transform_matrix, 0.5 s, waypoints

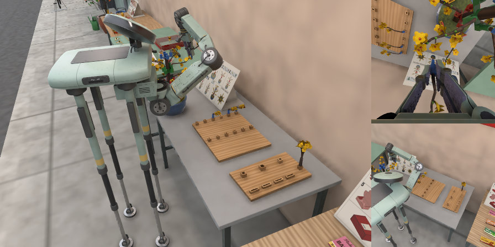R 440 374 424, 17 14 -98, -61 79 0, 12. Base. Camera 339 -1383 1070, 1 83 -56, 99 -7 -8
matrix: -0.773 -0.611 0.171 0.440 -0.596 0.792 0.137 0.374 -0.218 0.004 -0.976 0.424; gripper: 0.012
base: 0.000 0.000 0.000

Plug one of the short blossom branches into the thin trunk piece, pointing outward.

matrix: -0.065 -0.998 0.016 0.319 -0.946 0.067 0.317 0.425 -0.317 0.005 -0.948 0.479; gripper: 0.000
